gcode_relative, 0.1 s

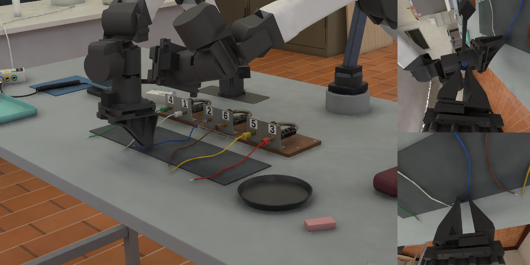R 466 -182 838, 8 0 -100, 21 98 1, 20. L 471 -104 982, -1 -97 -25, 41 22 -89, 11. Camera 1302 758 1293, -68 -65 -33, -68 73 -4

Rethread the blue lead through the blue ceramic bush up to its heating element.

T1 G91 G1 X-0.4 Y0.0 Z1.1 A-0.1 B0.3 C-0.2 S37.8
T2 G91 G1 X0.0 Y0.0 Z0.0 A0.0 B0.0 C0.0 S7.4
